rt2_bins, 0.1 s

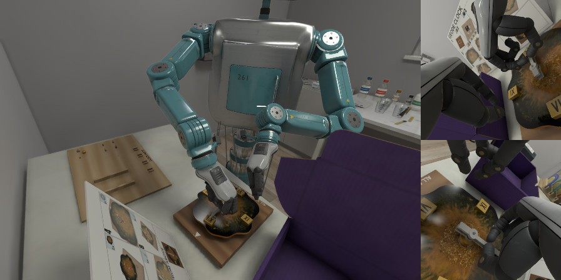R 582 -27 857, -2 -3 -100, 57 82 -4, 0, tips 17 35 106, 19 54 108, 7 44 65. L 537 65 902, 30 19 -93, -93 26 -25, 0, tips 15 -37 124, 16 -57 125, 6 -44 74. Base. Camera 953 16 1288, -85 -18 -50, -24 97 5

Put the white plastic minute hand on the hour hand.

0 128 128 128 128 128 128 237 128 124 130 128 134 128 128 127 131 128 128 128 128 128 128 255 127 133 130 127 123 130 129 128 130 128 128 128
